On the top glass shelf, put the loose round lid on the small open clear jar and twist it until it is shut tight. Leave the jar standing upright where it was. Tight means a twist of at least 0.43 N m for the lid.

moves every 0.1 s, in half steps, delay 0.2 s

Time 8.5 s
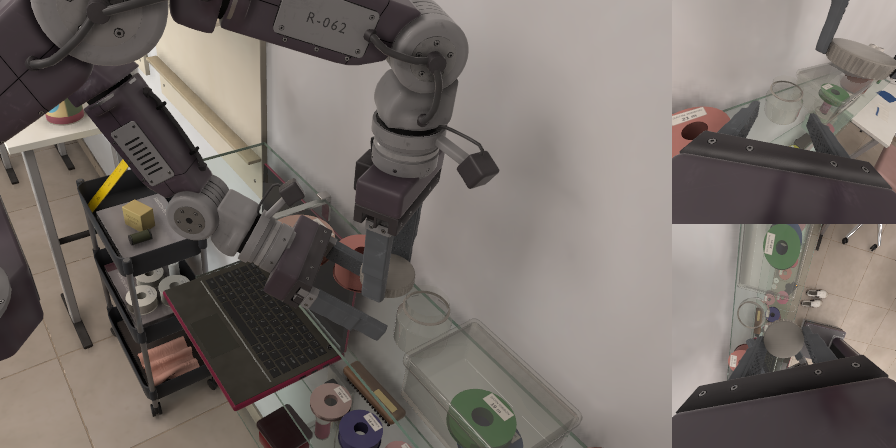C539 R523620376500600500450500413059e461540364 L528646388589541480478501402079e425572414

L538518491
L526512495
L514506498
L504500499
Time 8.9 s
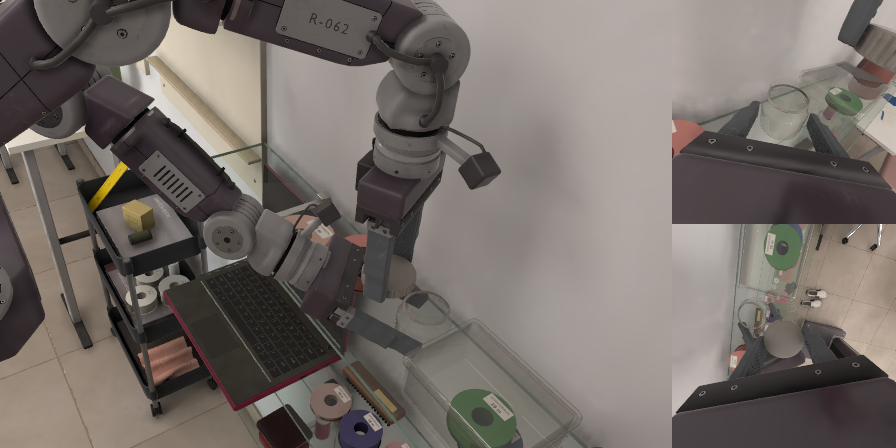C539 R523621376500600500450500413059e461540364 L539651386589541480479499402079e427588414

L499498499
hold
hold
L496498501500500500482
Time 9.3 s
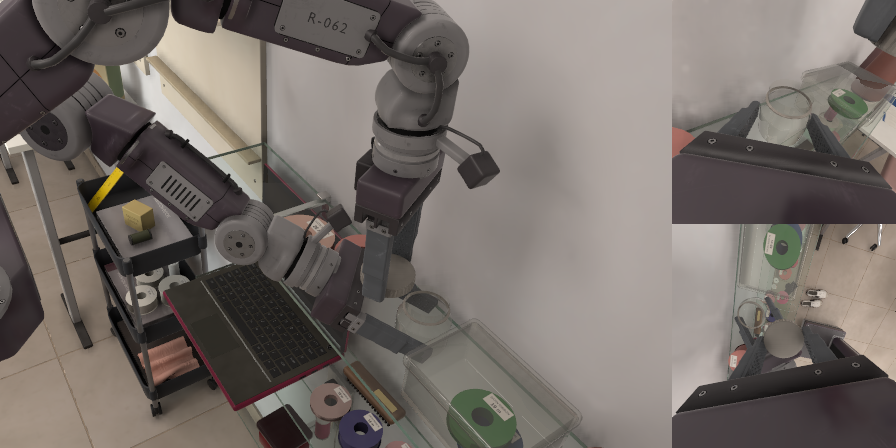C539 R523620376500600500450500413059e461540364 L542652385589540480479499402079e427594414

hold
hold
hold
R496500501 L493496501
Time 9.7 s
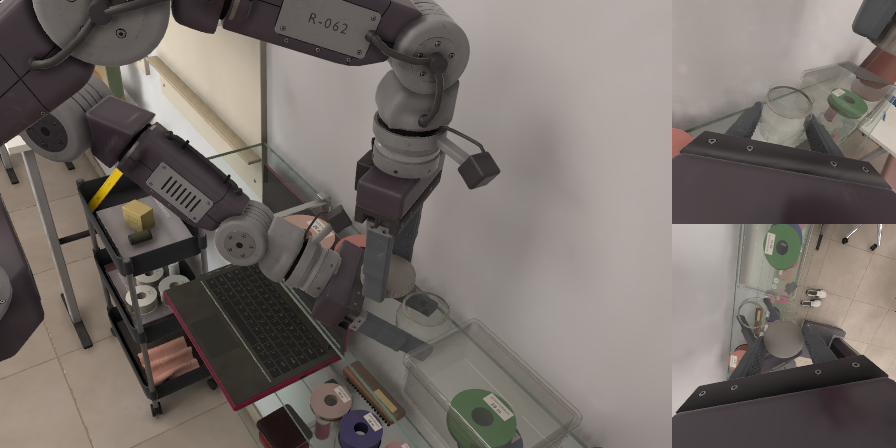C539 R523620376500600500450500413059e461540364 L542652385589541480479500402069e426594414

R496512501 L483486502500500500492
R497528500 L470476501
R497540500500498500500 L451474491
R494544500 L437482480
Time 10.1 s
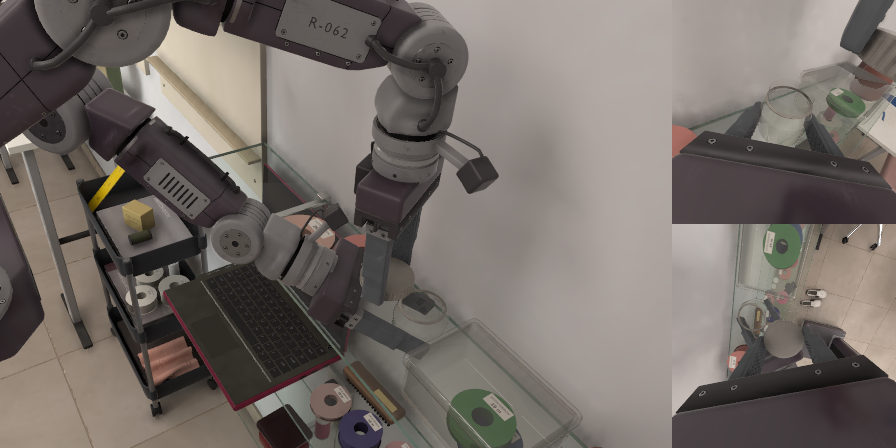C539 R523623376500600500450500413059e461540364 L540651385589540480479499402069e427591413

R494538500 L441490470
R496528498500500500500 L456494462
R497514500 L471498461
L481500468
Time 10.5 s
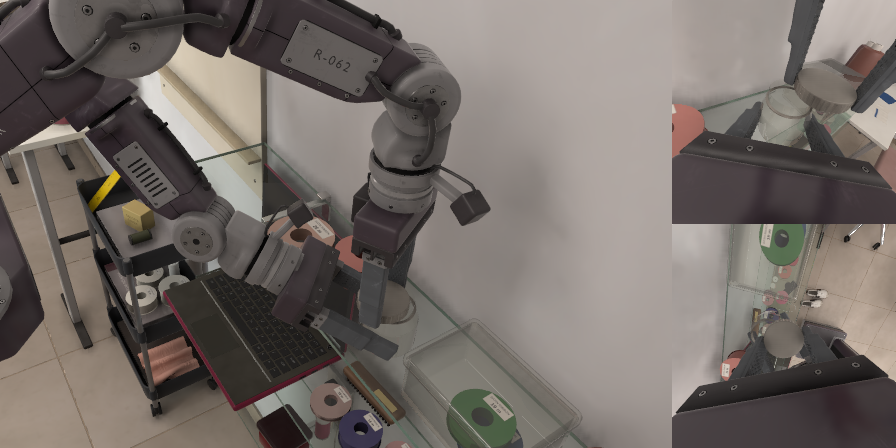C539 R523631376500600500451500413059e463543365 L529648381589541480479499402069e425577410

L489500483
hold
L496496501
hold
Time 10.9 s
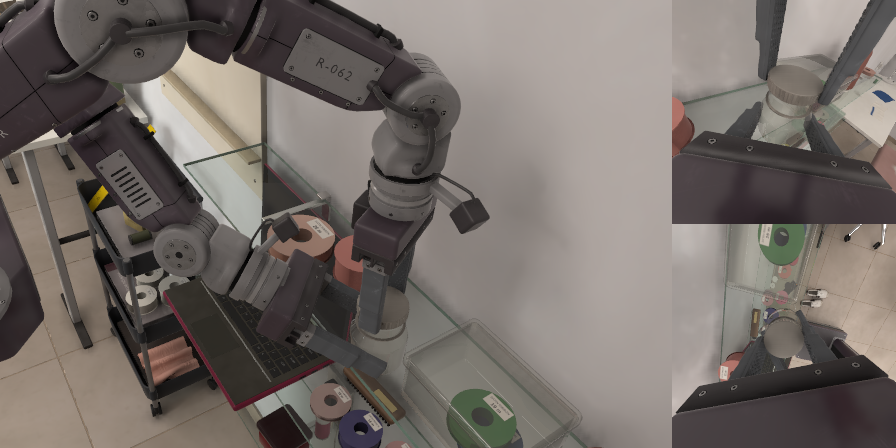C539 R523633376499600500451500413059e464543365 L526648375589541481479500402069e423576406

hold
R497502500
R497504500
R496506498
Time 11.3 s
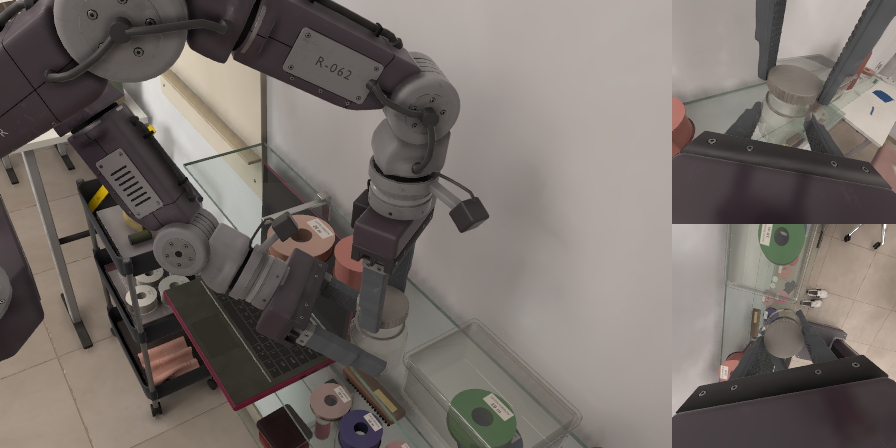C539 R523633376499600500451500413059e464543365 L526648375589541480479500402069e423575406

R494506500
R496506501
R497506503
R497506500
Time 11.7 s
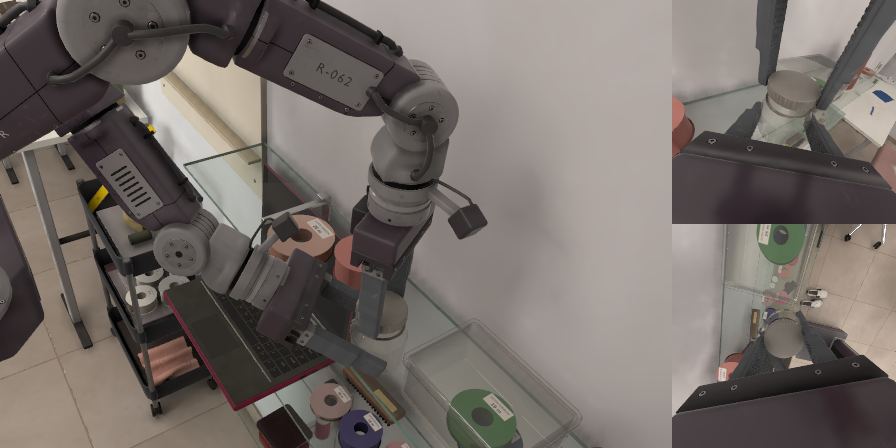C539 R523635375499600500451500413059e464544365 L526648375589541480479500402069e423575406

R497506500
hold
hold
hold
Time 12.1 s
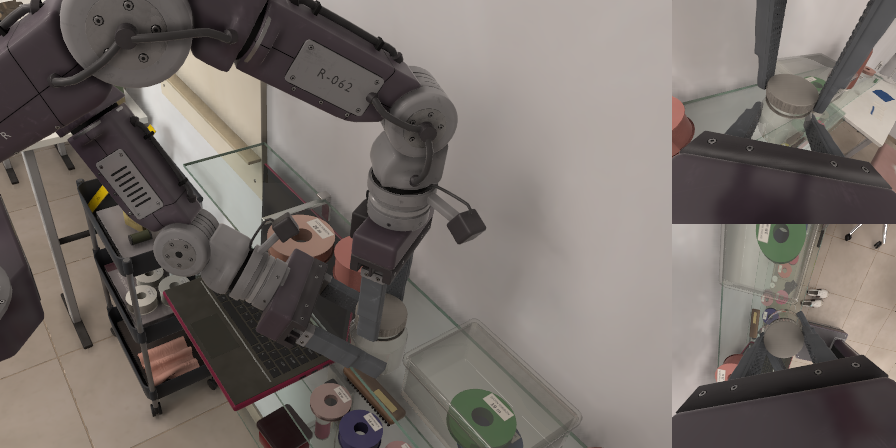C539 R523636376499600500451500413059e465544365 L526648375589541480479500402069e423575406

R497500500499524499500
R497500500499550499500
R497500500500576500500
R497502500500594500500
R497502500499602499500
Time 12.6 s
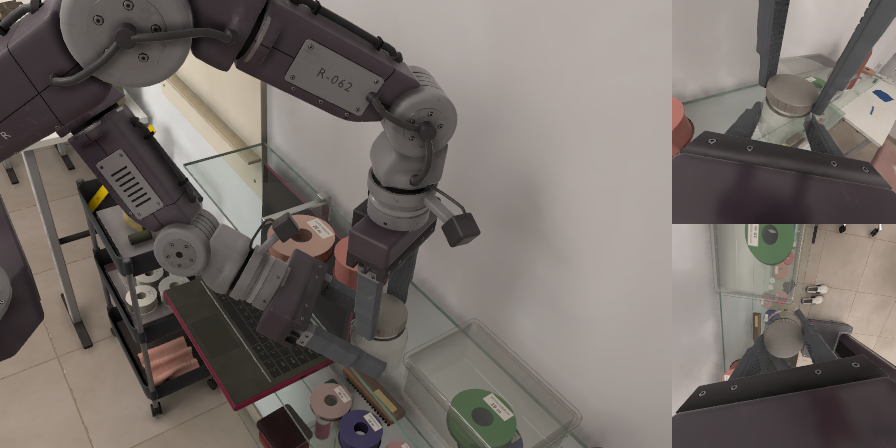C539 R523636376499600500437500422059e465544365 L526648375589541480478500402069e423576406

R497502500499604499500
R496500501500606500500
R494500500500606500500
R496502498499604501500
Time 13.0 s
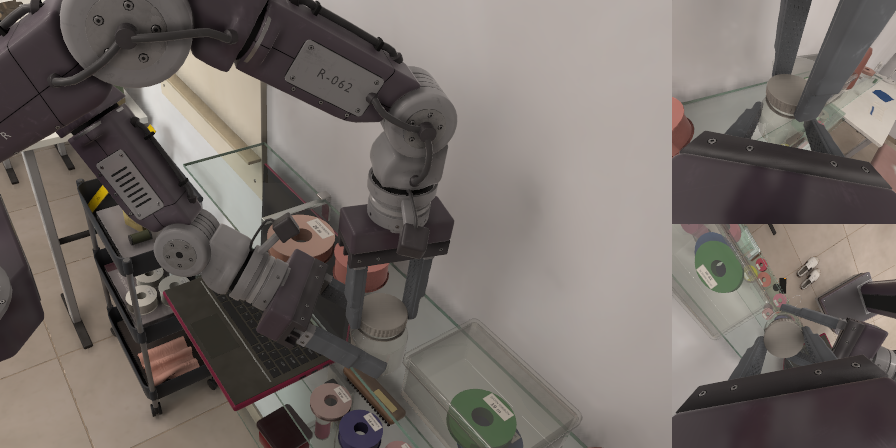C539 R523636376500600500402500482059e465544365 L526648375589541480479500402069e423576406

R496502498499604501500
R497502500499606499500
R496502501499606499500
R494500500500606500500
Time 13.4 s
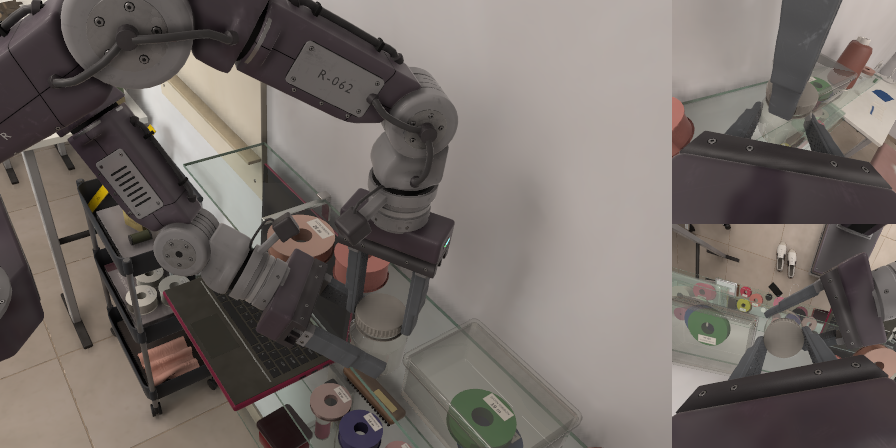C539 R523636376499600500416499555059e465545365 L526648375589541480478500402069e423575406

R494500500500604500500
R494502500499604501500
R494502500499606501500
R496502501500606500500
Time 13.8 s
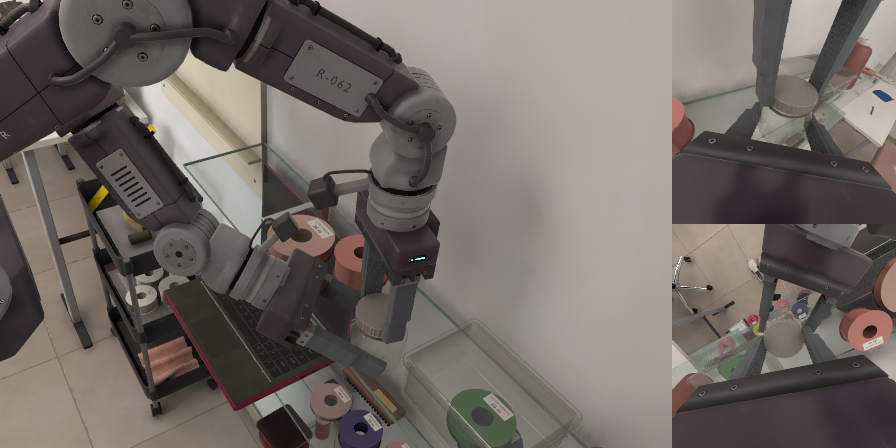C539 R523636376500600500477500597059e464544365 L526648375589541480478500402069e423575406

R496502501500604500500
R494502500500604500500
R494502500500606500500
R494502500500606500500
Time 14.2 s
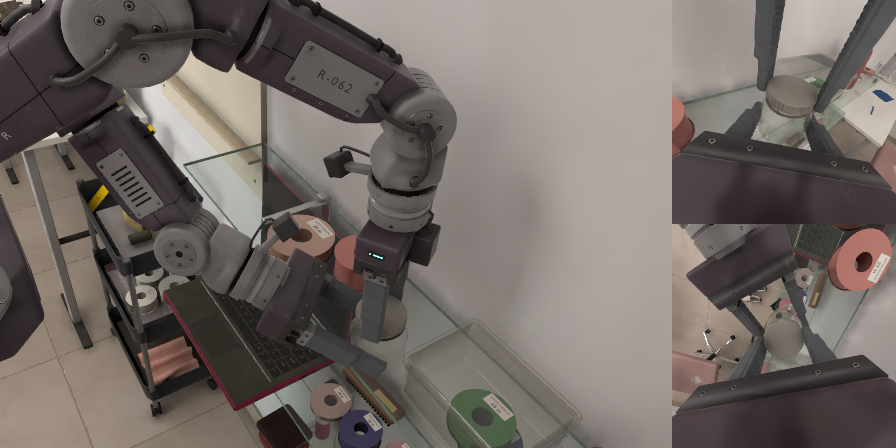C539 R523636376500600500551500586059e465544365 L526648375589541480479499402069e423575406

R496502501500604500500
R496502501500600500500
R496502501500592500500
R496502501500576500500
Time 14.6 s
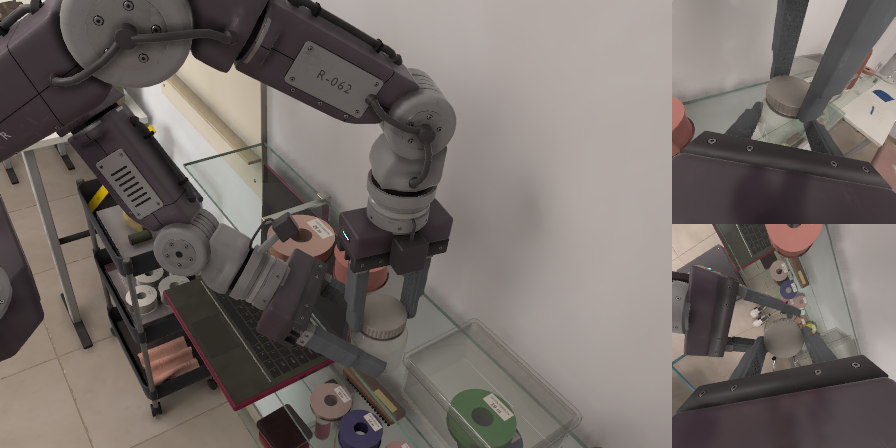C539 R523637375500600500596500528059e465544365 L526648375589541480479500402069e423575406

R496500501500562500500
R496500501500548500500
R496502501500536500500
R496502501500522500500
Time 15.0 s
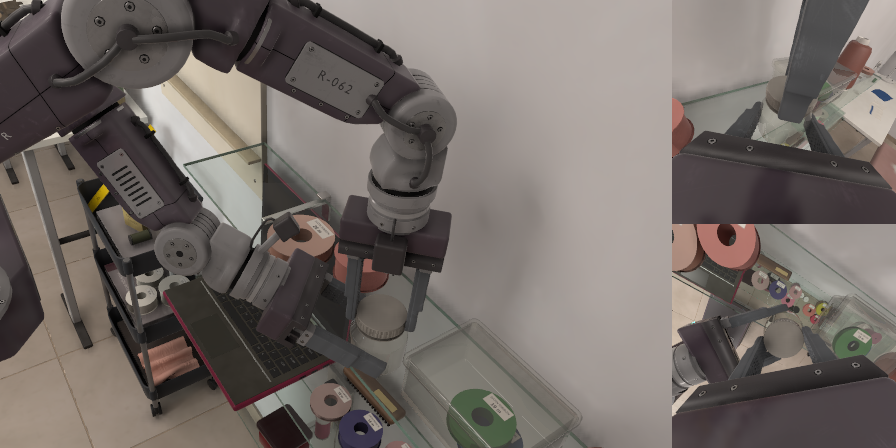C539 R523637375500600500596500473059e465545365 L526648375589541479478500403069e423575406

hold
hold
R496498501500504500516 L497496503501498499500
R496494501500500500500
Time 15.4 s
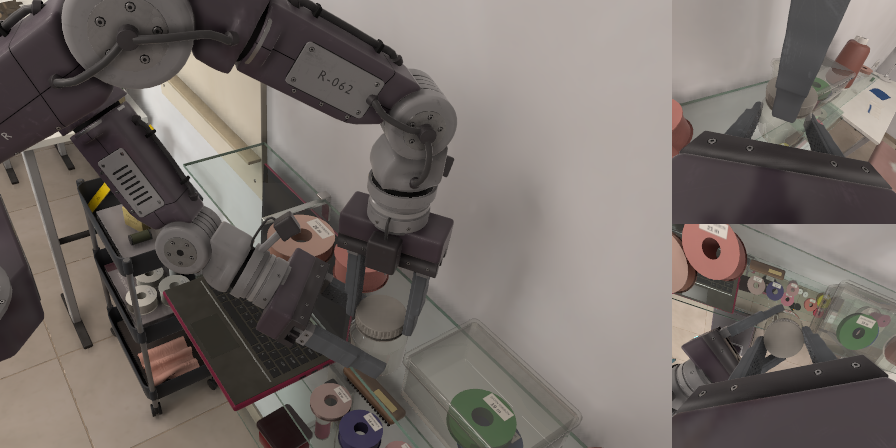C539 R523637375499600499592500460059e465545365 L526648375589541478477499403069e423575406

R496476501 L496498501500500500500
R497454500 L496500504
R497438500 L505498523500500500500
R496432501 L519498543
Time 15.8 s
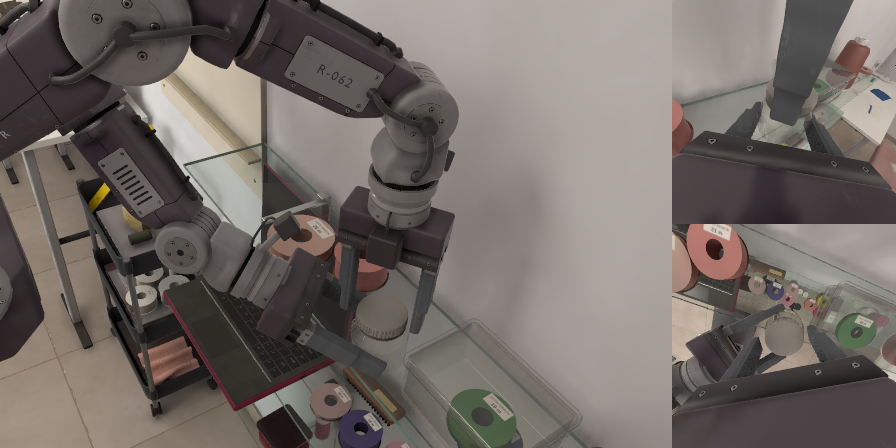C539 R523634375499600500592500460075e464544365 L526648375589541478477500403069e423575406

R496440501 L541500552499498499500
R497456503 L557502548499496499500
R499476501 L556508530
L545514510
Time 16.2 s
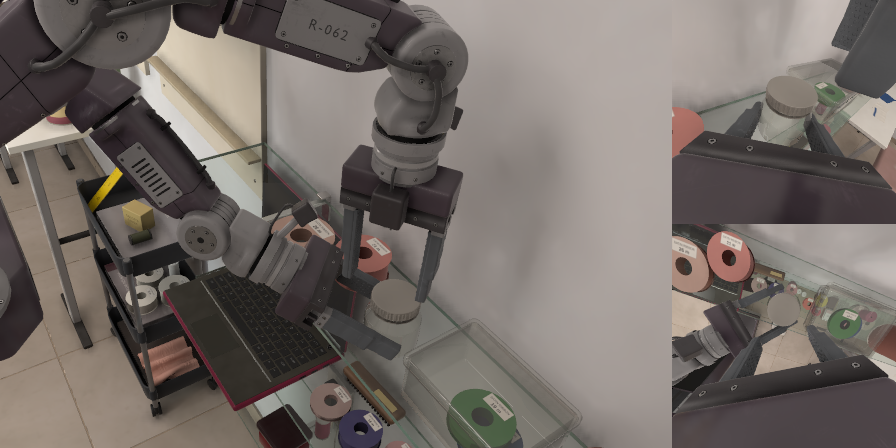C539 R523621375500600500592500460075e461541364 L533648383589540479478499403069e425578411

L525514501
L507510499
L499504499
hold
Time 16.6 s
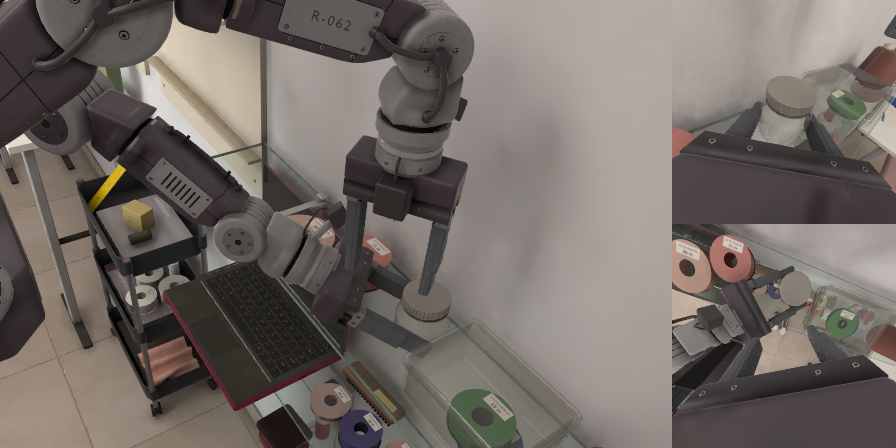C539 R523619375499600500592500460075e461540364 L542652386589540480479499402069e427592414

hold
hold
L496498501500500500511
hold
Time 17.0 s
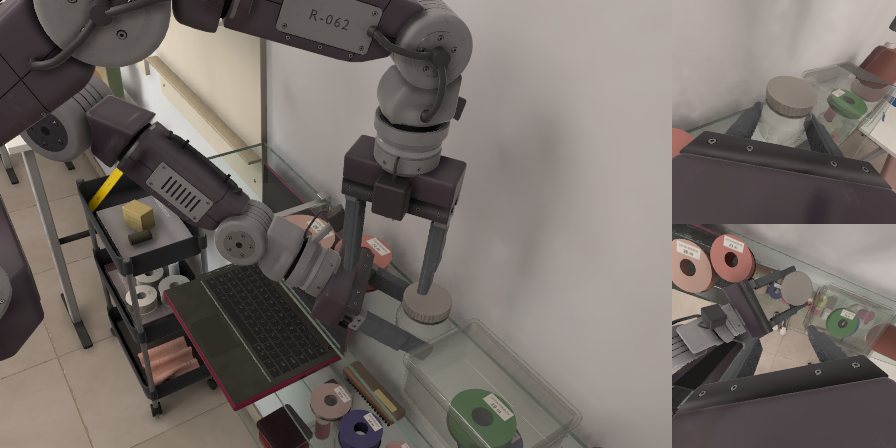C539 R523619375499600499592500460075e461540364 L542652385589540480478499402069e427594414

hold
hold
hold
hold
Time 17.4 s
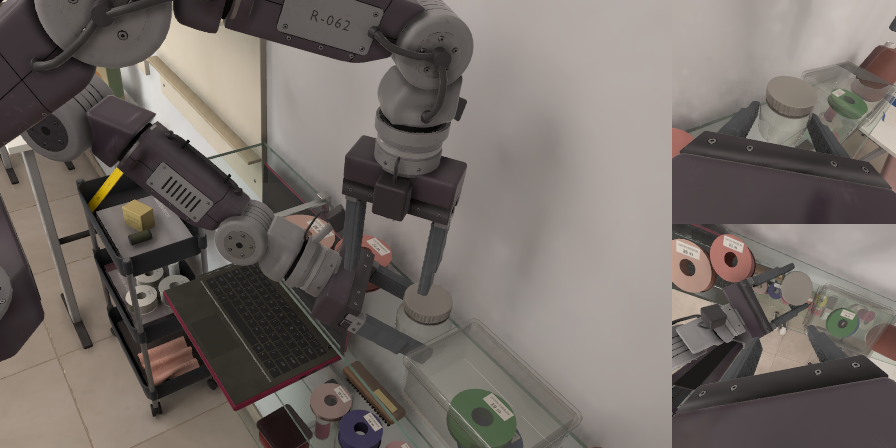C539 R523619375499600499592500460075e461540364 L542652385589540480479499402080e427594414

L494496503
L484492504
L470484506
L450474511
L434464515
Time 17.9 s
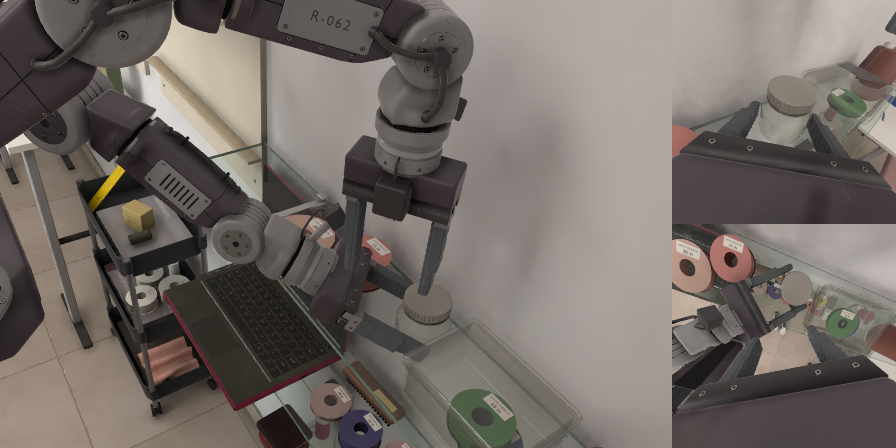C539 R523619375499600499592500460075e461540364 L540651386589540480479499402080e427591414

L427460516
L432462515
L446468513
L462476509
